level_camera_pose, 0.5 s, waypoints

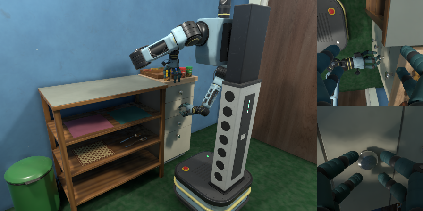R 194 590 1500, -60 25 76, 15 97 -20, 29, tips 19 -23 130, 19 22 130, -19 20 129, -19 -20 129. L 92 296 1322, -3 99 14, -62 -13 78, 83, tips 18 50 131, 19 -50 131, -19 -50 131, -19 50 131. Base. Camera 1147, 0 35 94, 100 -1 0
R548647625440525576515597480029t500500500i500500500m500500500r500500500 L523574581497599514438487578083t500500500i500500500m500500500r500500500 B500500500

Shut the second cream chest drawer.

R560643610440525576515597480042t500494501i500508501m500511502r500490502 L523574581497599514438487578084i500499500m500499500 B499500500
